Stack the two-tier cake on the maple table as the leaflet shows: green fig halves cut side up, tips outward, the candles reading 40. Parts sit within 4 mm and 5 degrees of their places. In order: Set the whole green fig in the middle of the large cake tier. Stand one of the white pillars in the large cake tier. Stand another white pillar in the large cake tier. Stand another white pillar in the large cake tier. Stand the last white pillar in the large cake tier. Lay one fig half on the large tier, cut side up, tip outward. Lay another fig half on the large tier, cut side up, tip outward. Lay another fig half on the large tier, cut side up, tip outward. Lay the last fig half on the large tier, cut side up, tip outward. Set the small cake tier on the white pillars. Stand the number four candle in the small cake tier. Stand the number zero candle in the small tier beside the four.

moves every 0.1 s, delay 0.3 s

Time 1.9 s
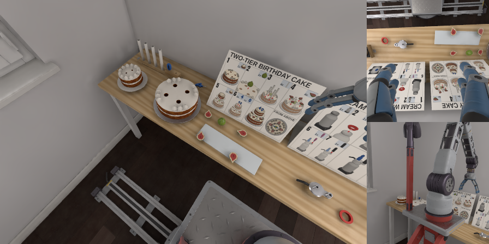C559 R608593308500600500418500558126t518426647i518574647m482574647r482426647e568467250 E535560

hold
R502500504t500504500i500496500m500496500r500504500
R505500509t500507500i500493500m500493500r500507500
R507500511t500510500i500490500m500490500r500510500
R506500510t500510500i500490500m500490500r500510500
R504500508t500509500i500489500m500489500r500511500
Rt500507500i500489500m500489500r500511500
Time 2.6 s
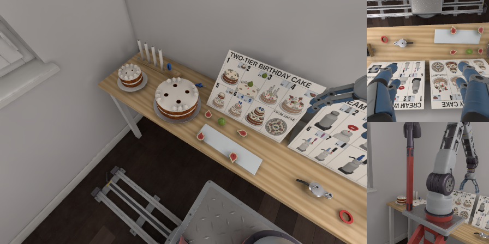C559 R609593310500600500418500558118t518433647i518567647m482567647r482433647e570468252 E535560

R501500501t500505500i500489500m500489500r500511500
Rt500505500i500489500m500489500r500511500
Rt500506500i500489500m500489500r500511500
Rt500507500i500489500m500489500r500511500
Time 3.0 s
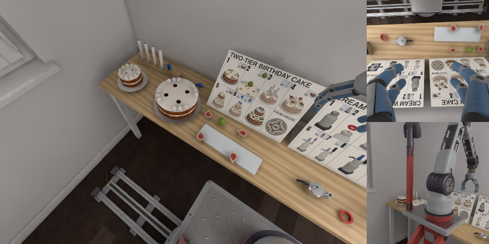C559 R610593312500600500418500558094t518443647i518554647m482554647r482446647e571469254 E535560

Rt500508500i500489500m500489500r500511500
Rt500509500i500489500m500489500r500511500 B500505500
Rt500509500i500495500m500495500r500505500 B500514500
Rt500509500i500495500m500495500r500505500 B500527500
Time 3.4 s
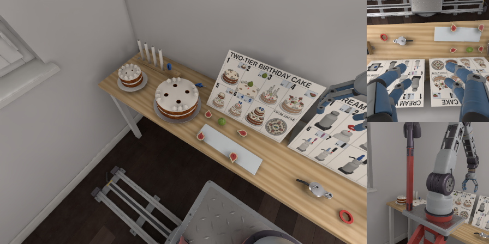C559 R611593312500600500418500558074t518451647i518541647m482541647r482459647e571469254 E535560

Rt500509500 B499539500
Rt500505500 B499549500
Rt500505500 B500557500
Rt500504499i500494499m500494499r500506499 B499563499
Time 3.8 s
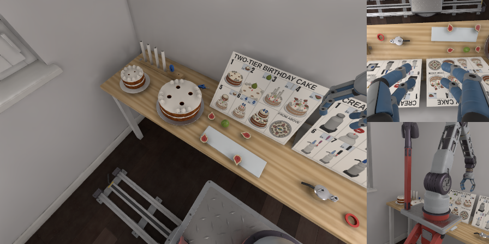C559 R611593312500600500418500558056t518462647i518534647m482534647r482466647e571469254 E535560

Rt500502500i500500499m500500499r500500499 B499567499
B499568500
B499566500
Ri500501500m500501500r500499500 B499563500
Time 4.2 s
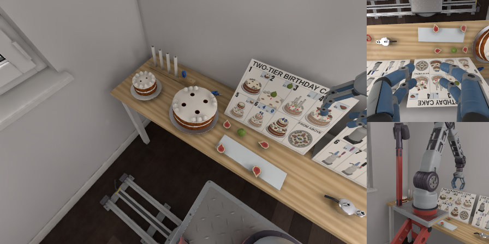C559 R611593313500600500418500558047t518467647i518530646m482530646r482470646e571469254 E535560

B499557499
B499549500
B500539500
B500528500
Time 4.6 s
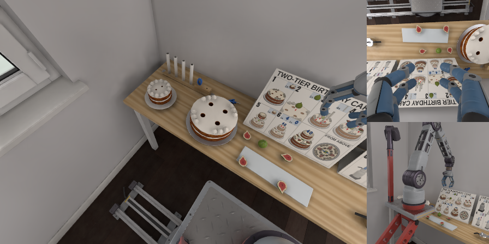C559 R611593312500600500418500558050t518467647i518533646m482533646r482467646e571469254 E535560

B500516500
hold
hold
hold
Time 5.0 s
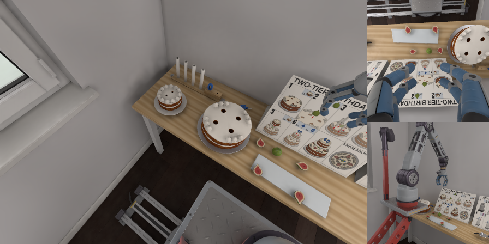C559 R611593312500600500418500558050t518467647i518533646m482533646r482467646e571469254 E535560

hold
hold
E499500
E489497
E467491
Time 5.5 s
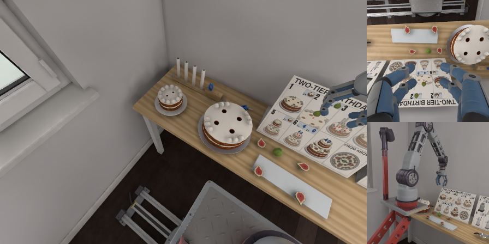C559 R611593312500600500418500558050t518467647i518533646m482533646r482467646e571469254 E535560

E437482
E406473
E378465
E356458
E340454
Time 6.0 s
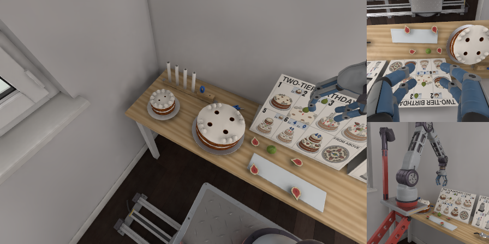C557 R597594328500600500410500545050t518467647i518533646m482533646r482467646e567470264 E526557

E332452
E332452
E340454
E356459
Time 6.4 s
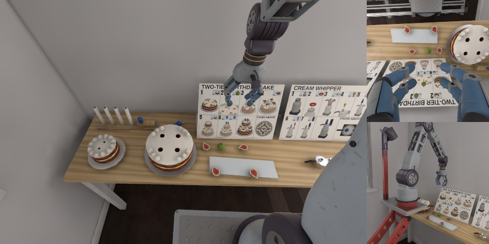C547 R527597364500600500401500486050t518467647i518533646m482533646r482467646e538473294 E492547

E379466
E408474
E442483
hold
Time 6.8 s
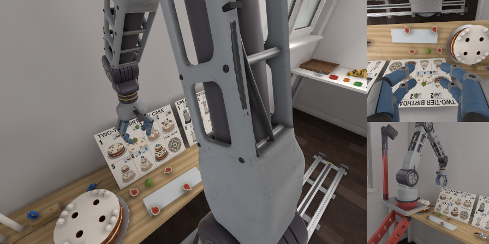C536 R438601351500600500431500428050t518467647i518533646m482533646r482467646e490477302 E454536

hold
hold
hold
hold
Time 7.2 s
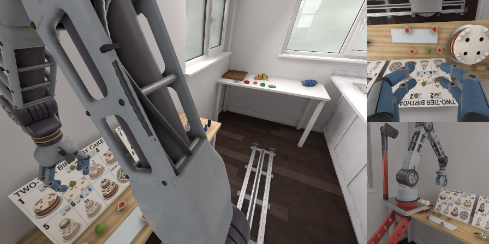C532 R409602330500600500451500413050t518467647i518533646m482533646r482467646e471479297 E439532

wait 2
R500500501
R501500502 B500499501
R501500503500501500500 B500499503
R502500503 B500500504
R502500504500501500500 B500500505
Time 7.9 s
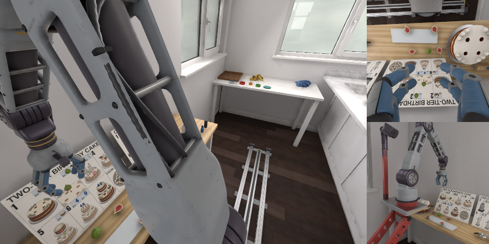C531 R408602330500600500452500412050t518467647i518533646m482533646r482467646e471479297 E439532

R504500506500501500500 B500500506
R504500508500501500500 B500500507
R505500508500502500500 B500500508
R505500509500502500500 B500500509
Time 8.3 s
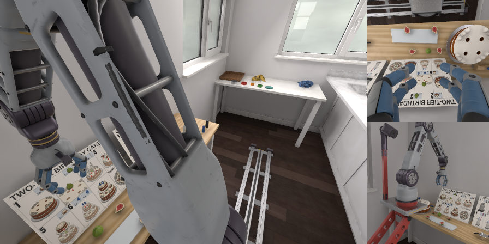C531 R409602332500600500450500413050t518467647i518533646m482533646r482467646e471479297 E439532

R506500510500502500500 B500500510
R506500511500502500500 B500500512
R508500512500503500500 B500500513
R508500513500503500500 B500500514
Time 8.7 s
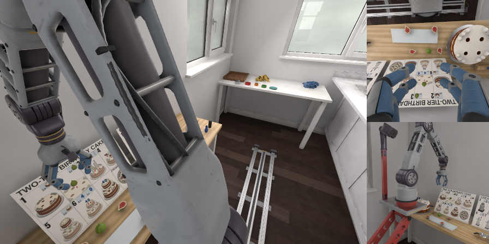C531 R412602336500600500448500414050t518467647i518533646m482533646r482467646e472479299 E439532

R509500514500503500500 B500500514
R509500515500503500500 B500500515
R510500515501503500500 B500500516
R511500516501504500500 B500500518
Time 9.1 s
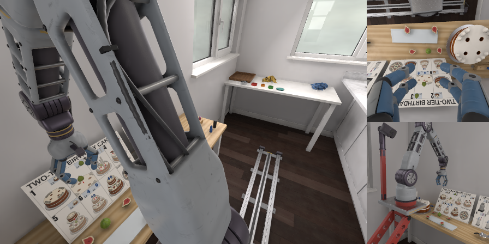C531 R415602341500600499445499417050t518467647i518533646m482533646r482467646e473479301 E439532

R512500517500504500500 B500500519
R513500518500504499500 B500500519
R514500518500504499500 B500500520
R514500518500504500500 B500500521
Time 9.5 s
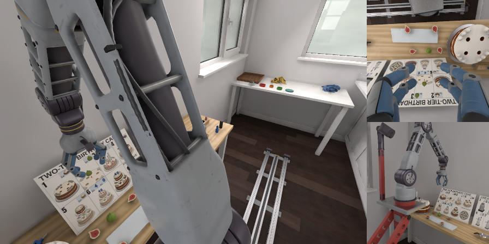C531 R419602348500600500440500420050t518467647i518533646m482533646r482467646e475479303 E439532

R515500518500504500500 B500500521
R516500519500504500500 B500500522
R517500519500505500500 B500500523
R517500519500505500500 B500500523
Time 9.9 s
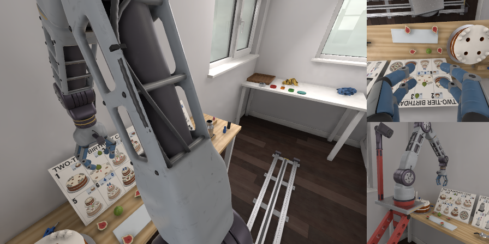C531 R425602355500600499436500423050t518467647i518533646m482533646r482467646e477479306 E439532

R518500520501505500500 B500500523
R519500520501505500500 B500500524
R519500519500505500500 B500500525
R519500519500505500500 B500500525
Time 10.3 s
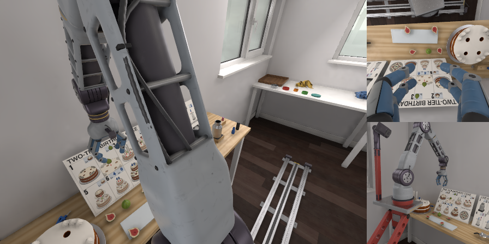C531 R432602363500600500431500428050t518467647i518533646m482533646r482467646e479479309 E439532

R520500520500505499500 B500500525
R522500520500505499500 B500500526
R522500519500505500500 B500500526
R522500518500505500500 B500500526
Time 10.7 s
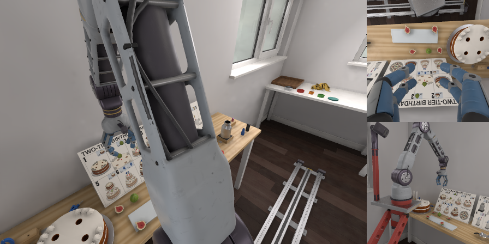C531 R441602372500600500425500433050t518467647i518533646m482533646r482467646e482480313 E439532

R522500518500505500500 B500500526
R523500518501505500500 B500500526
R524500517501506500500 B500500526
R524500517500506499500 B500500526
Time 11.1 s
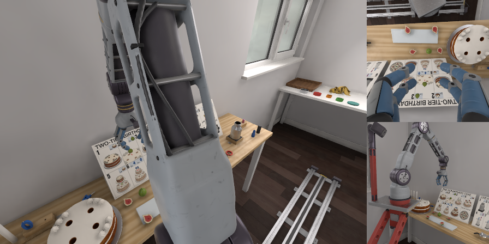C531 R450602379500600499421499439050t518467647i518533646m482533646r482467646e485480316 E439532

R524500516500505499500 B500500526
R524500516500505500500 B500500526
R524500515500505500500 B500500526
R524500515500505500500 B500500526
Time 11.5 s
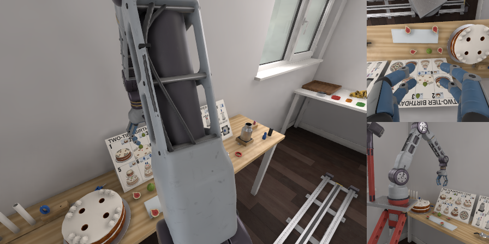C531 R460602386500600500416500445050t518467647i518533646m482533646r482467646e489481320 E439532

R524500514500505500500 B500500525
R524501514500505500500 B500500525
R524500513500505499500 B500500524
R524500512501505499500 B500500524
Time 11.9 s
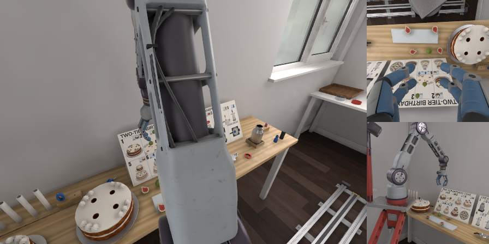C531 R470602393500600499412499452050t518467647i518533646m482533646r482467646e492482323 E439532

R524500511501505500500 B500500523
R523500510500504500500 B500500523
R522500510500504500500 B500500522
R521500509500504500500 B500500521
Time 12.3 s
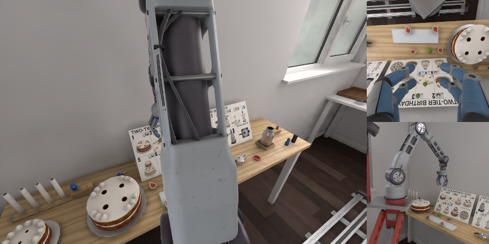C531 R480602398500600500409500458050t518467647i518533646m482533646r482467646e496483325 E439532

R521500509500505500500 B500500521
R521500508500504500500 B500500520
R520500508500504500500 B500500519
R520500507500504499500 B500500518
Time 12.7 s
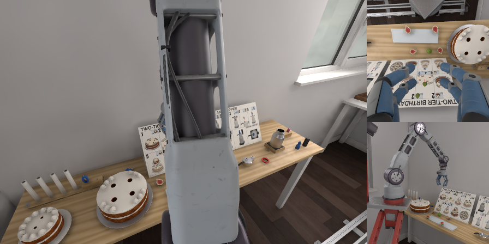C531 R489602402500600500407500464050t518467647i518533646m482533646r482467646e500483328 E439532

R518500507500504499500 B500500518
R517500506500503500500 B500500517
R517500505500503500500 B500500516
R516500504500503500500 B500500515
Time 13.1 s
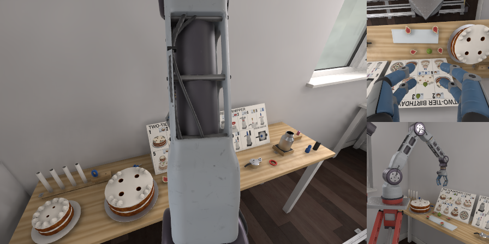C531 R497602405500600500405500469050t518467647i518533646m482533646r482467646e503484330 E439532

R514500504500503500500 B500500514
R513500504500502500500 B500500512
R512500504500502500500 B500500511
R512500503500502500500 B500500510
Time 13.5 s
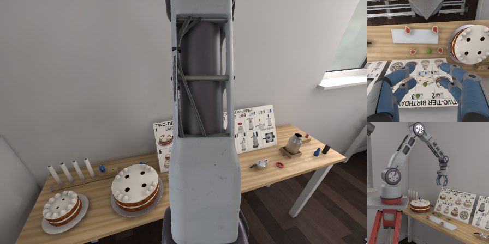C531 R503602407500600500404500473050t518467647i518533646m482533646r482467646e505485331 E439532

R511500502500502500500 B500500510
R509500502500502500500 B500500509
R507500502 B500500507
R506500502500501499500 B500500506
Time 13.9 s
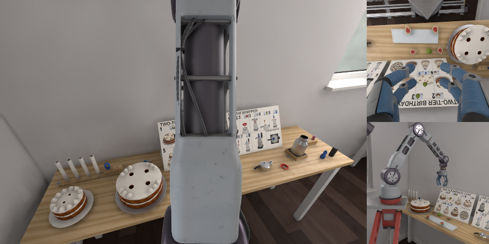C531 R508602408500600500403499476050t518467647i518533646m482533646r482467646e508486332 E439532

R505500501 B500500505
R504500501500501500500 B500500504
R503500501
B500500501
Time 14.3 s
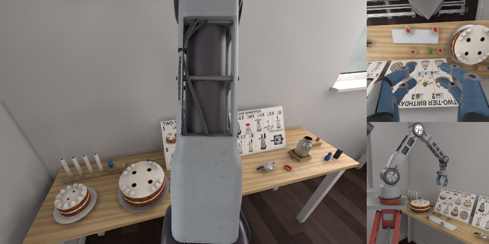C531 R511602409500600499403500478050t518467647i518533646m482533646r482467646e509486332 E439532

hold
hold
hold
E508501
E532502
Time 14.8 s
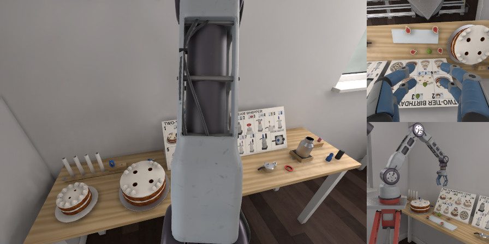C531 R512602409500600499402500478050t518467647i518533646m482533646r482467646e509486333 E439532

E566504
E597506
E612507
E607507
E582506
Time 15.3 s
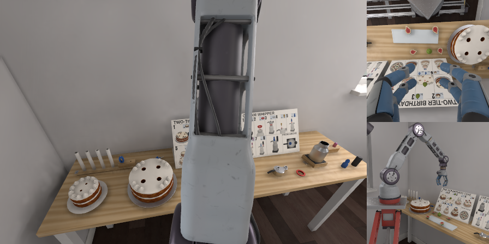C532 R539602405500600499400500493050t518467647i518533646m482533646r482467646e525486330 E447533

hold
hold
hold
hold
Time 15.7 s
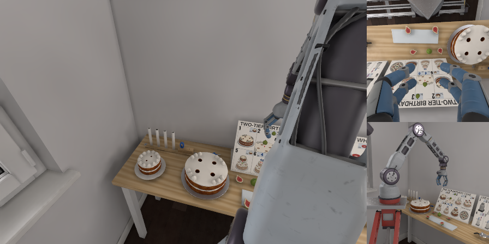C534 R608602373500600500406500535050t518467647i518533646m482533646r482467646e564485311 E472534

hold
hold
hold
R500501500
R499504501e499503502
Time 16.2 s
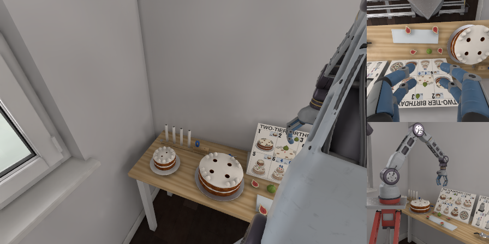C534 R615601368500600500408500539050t518467647i518533646m482533646r482467646e568485308 E474534

R499508502e497508504
R499513503e495512506
R500517501e494516507
R500521500e494519508
R499526501e495521509
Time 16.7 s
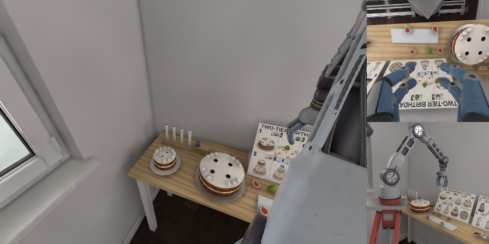C534 R616602366500600500408500539050t518467647i518533646m482533646r482467646e568485307 E474534

R500528500e496521510
R500525500e496520508
R500521500e495519506
R500520499e495519506
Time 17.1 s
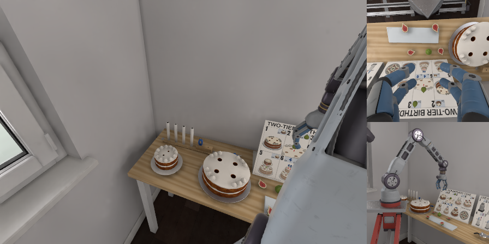C534 R619603360500600500408500539050t518467647i518533646m482533646r482467646e569484304 E474534

R500522499e496520506
R500521500e495520506
R500521500e496520505
R500520499e496520505
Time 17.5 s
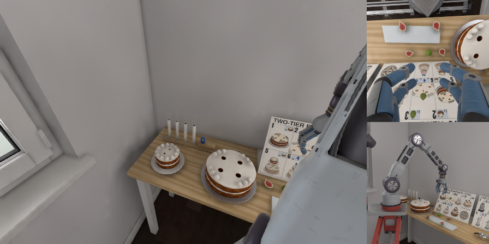C534 R621603355500600500408500539050t518467647i518533646m482533646r482467646e570483301 E474534

R500521499e496520505
R501522499e497521505
R501522500e497521505
R500522500e497521505
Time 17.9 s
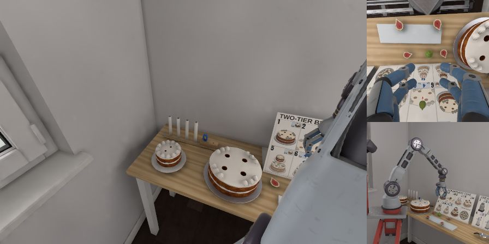C534 R623603350500600500408500539050t518467647i518533646m482533646r482467646e570482299 E474534

R500522499e497521504
R500523499e498521504
R500521499e497520503
R500521500e498521504
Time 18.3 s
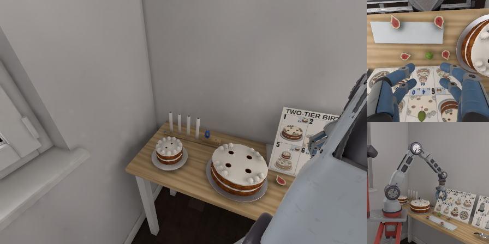C534 R625603347500600500408500539050t518467647i518533646m482533646r482467646e571482297 E474534

R501521499e498521503
R501522499e498521503
R501520499e498521502
R500521500e498521503
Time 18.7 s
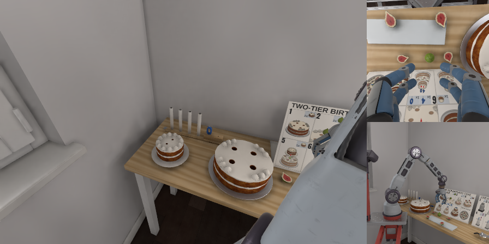C534 R626603344500600500408500539050t518467647i518533646m482533646r482467646e571482296 E474534

R500521500e498521503
R500521499e498521502
R500517499e497520500
R500513499e496516499
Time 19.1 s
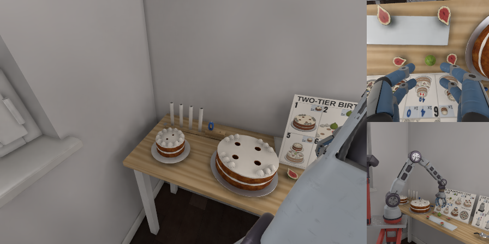C534 R628603341500600500408500539050t518467647i518533646m482533646r482467646e572481295 E474534

R501508500e498510500
hold
R500501500
hold
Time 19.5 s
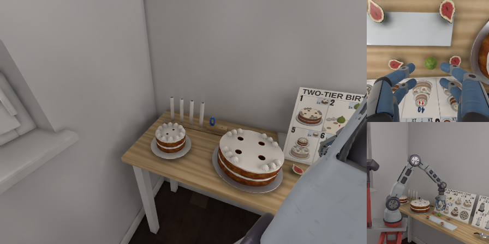C534 R628601340500600500408500539050t518467647i518533646m482533646r482467646e571481293 E474534

hold
R500500500500502500500
R499497500500509500500
R497495501500518500500
R496497501500527500500
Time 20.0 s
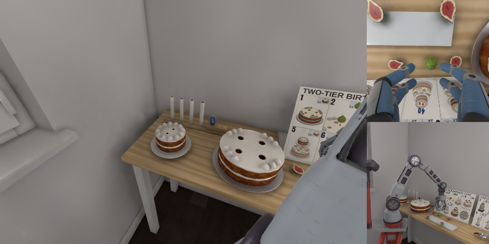C534 R628601340500600500408500540050t518467647i518533646m482533646r482467646e571481294 E474534

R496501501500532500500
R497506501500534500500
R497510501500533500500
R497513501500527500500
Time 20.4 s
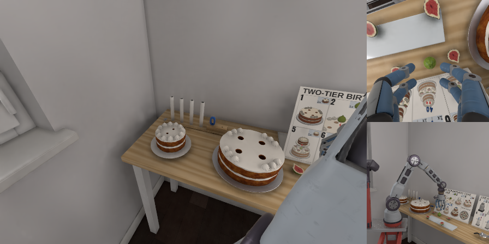C534 R627600340500600500428500569050t518467647i518533646m482533646r482467646e570480293 E474534

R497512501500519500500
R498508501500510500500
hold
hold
